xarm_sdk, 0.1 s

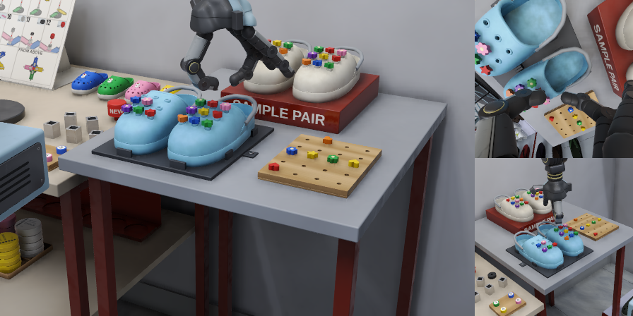R 717 -133 961, 3 -3 -100, 77 -63 5, 24, tips 0 -25 158, 30 125 157, 0 22 160, -30 124 157. Camera -504 -618 1386, 86 32 -40, 36 -93 1
arm.set_servo_cartesian([717.1, -133.0, 961.0, 177.4, 0.3, 50.8])
arm.set_gripper_position(135)
arm.move_thumb(0.0, -25.2, 158.1)
arm.move_index(30.3, 124.5, 157.0)
arm.move_middle(0.0, 22.3, 160.1)
arm.move_ring(-30.3, 124.4, 157.0)

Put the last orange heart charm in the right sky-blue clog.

arm.set_servo_cartesian([734.1, -197.5, 952.8, 178.3, -0.1, 48.3])
arm.set_gripper_position(134)
arm.move_thumb(0.0, -24.7, 157.7)
arm.move_index(30.3, 123.9, 157.3)
arm.move_middle(0.0, 22.1, 160.0)
arm.move_ring(-30.3, 124.1, 157.5)
